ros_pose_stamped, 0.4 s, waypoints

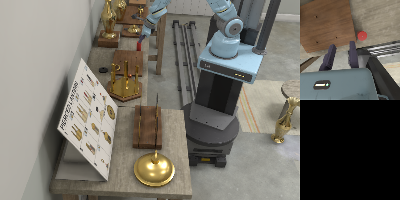R 217 -450 112, 15 -42 -90, -93 -38 2, 36. Base. Camera 1686 245 986, -71 -30 -63, -43 90 6
pose: {position: {x: 0.2173, y: -0.4501, z: 0.1119}, orientation: {x: 0.809, y: -0.542, z: 0.184, w: 0.134}}
gripper: {position: 0.0363}
base: {forward: 0.0000, left: 0.0000, turn_left: 0.000}

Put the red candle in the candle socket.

pose: {position: {x: 0.1696, y: -0.4613, z: 0.0964}, orientation: {x: 0.782, y: -0.568, z: 0.208, w: 0.154}}
base: {forward: -0.0001, left: -0.0001, turn_left: 0.000}
